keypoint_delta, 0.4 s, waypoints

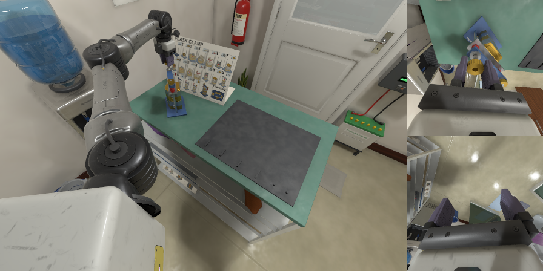R 357 377 -369, 0 100 0, 12 0 -99, 94. L -180 426 792, 0 100 0, 76 0 -65, 31. Base. Head 83 53. Camera 676, 0 80 61, 100 0 0

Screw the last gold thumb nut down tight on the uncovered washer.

R500500501 L501506500477499520524499480 B500500500 E500500
